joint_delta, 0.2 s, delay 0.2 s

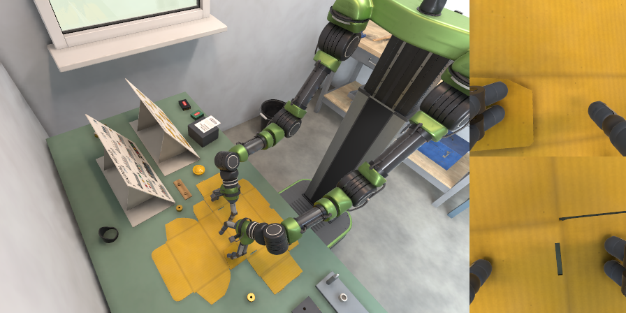R joints -6 26 70 37 -81 91, 668 -101 820, 22 -3 -98, -1 -100 3, 100, tips 0 -59 145, 12 58 147, -12 58 147. L joints -5 33 54 59 -69 68, 744 41 841, 44 -27 -86, -12 -96 24, 73, tips 0 45 145, 12 -43 146, -12 -46 146. Torso joints 620. Base. Camera 1017 339 1829, -42 -49 -76, -81 58 8

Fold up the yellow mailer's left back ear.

R496500475489515491498t500501501i500499500m500498501 L547490608486407561504t500502500i500496500m500500501 T499
